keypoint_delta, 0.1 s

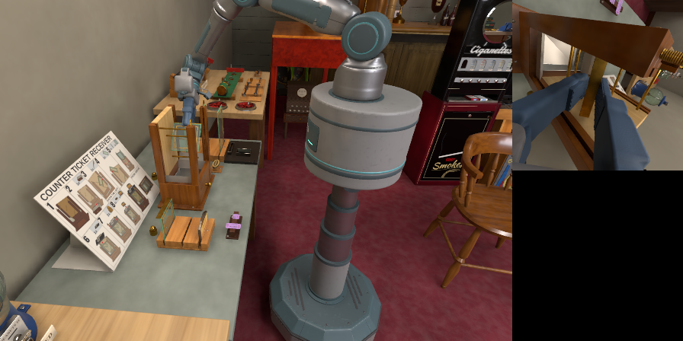R -257 467 1103, -4 71 -70, -6 -70 -71, 15. Base. Camera 743, 1 52 85, 100 -2 0

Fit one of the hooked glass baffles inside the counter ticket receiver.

R500528503498485484500505506 B500500500
